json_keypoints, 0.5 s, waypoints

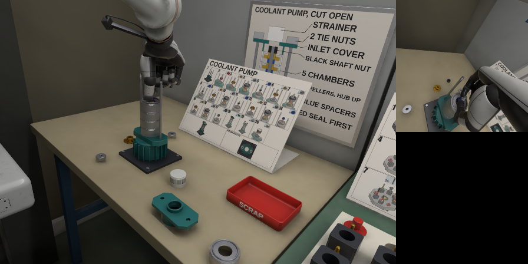R 535 -81 194, -6 6 -100, 77 64 0, 4, tips 25 47 155, 26 82 157, 9 62 95, -14 59 84, -31 58 76. Base. Camera 46 -711 457, 68 61 -41, 69 -72 7
{"arm": {"points": [541.3, -88.7, 313.4, 525.5, -88.8, 193.9, 543.7, -73.8, 193.8], "thumb": [24.6, 47.1, 155.1], "index": [26.0, 81.9, 156.7], "middle": [9.3, 62.1, 94.8], "ring": [-14.1, 59.3, 83.8], "little": [-30.6, 57.9, 76.1]}, "base": [0.0, 0.0, 0.000]}

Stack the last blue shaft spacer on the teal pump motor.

{"arm": {"points": [541.7, -89.0, 313.6, 523.9, -90.0, 194.1, 545.4, -72.3, 194.0], "thumb": [24.5, 43.7, 154.8], "index": [25.9, 84.9, 156.8], "middle": [9.3, 62.1, 95.0], "ring": [-14.2, 59.3, 83.8], "little": [-30.6, 58.0, 75.6]}, "base": [0.0, 0.2, 0.000]}
